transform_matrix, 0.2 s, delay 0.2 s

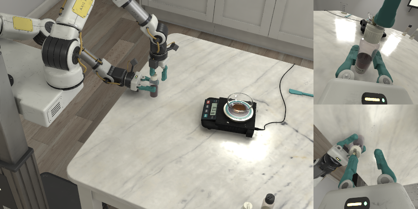R 382 -383 129, 0 0 -100, -15 -99 0, 39. L 392 -360 53, 14 -99 -5, -99 -14 0, 29. Camera -860 -933 1265, 66 29 -69, 42 -91 1
right matrix: 0.989 -0.149 0.000 0.382 -0.149 -0.989 -0.001 -0.383 0.000 0.001 -1.000 0.129; gripper: 0.039
left matrix: 0.007 -0.990 0.139 0.392 -0.050 -0.139 -0.989 -0.360 0.999 0.000 -0.051 0.053; gripper: 0.029

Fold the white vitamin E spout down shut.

right matrix: 0.989 -0.148 -0.001 0.395 -0.148 -0.989 0.000 -0.391 -0.001 0.000 -1.000 0.125
left matrix: 0.004 -0.990 0.138 0.392 -0.048 -0.138 -0.989 -0.360 0.999 -0.003 -0.048 0.053; gripper: 0.020
